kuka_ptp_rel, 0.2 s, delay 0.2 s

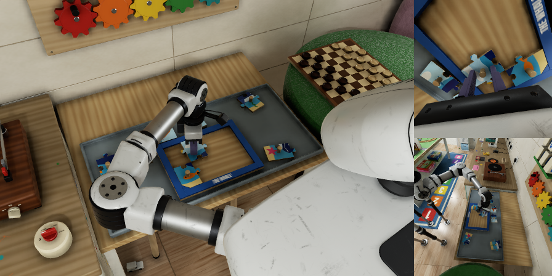R joints -50 93 92 112 87 87 59, 698 -49 760, -1 0 -100, -86 50 1, 32. Torso joints 501. Base. Camera 94 321 1635, 53 -37 -76, -55 -83 2

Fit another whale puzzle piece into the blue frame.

PTP_REL {A1 -0.10, A2 0.85, A3 -1.19, A4 -0.15, A5 -1.22, A6 0.83, A7 2.96}
